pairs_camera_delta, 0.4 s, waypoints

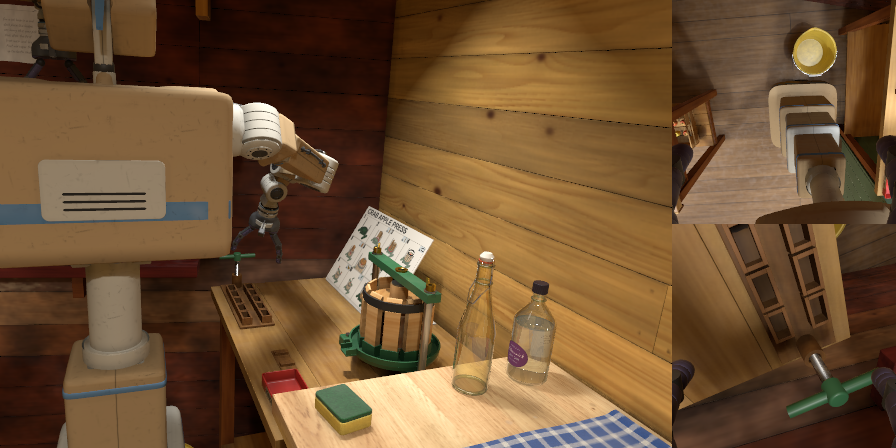R -247 90 1660, -28 83 48, -96 -28 -8, 126, tips 0 -72 146, 0 72 147. L -663 -290 1274, -6 97 25, 94 -3 34, 126, tips 0 75 146, 0 -74 147. Base. Camera 1476, 6 -97 -25

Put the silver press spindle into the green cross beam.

R: position x=-68 y=-19 z=+72 rotation rx=+16.1 ry=-14.8 rz=-14.9 thumb thumb_x=+0 thumb_y=+0 thumb_z=+0 index index_x=+0 index_y=+0 index_z=+0 | L: position x=+0 y=+0 z=+0 rotation rx=+0.0 ry=+0.0 rz=-0.1 | base forward=+0 left=+0 turn_left=+0.0
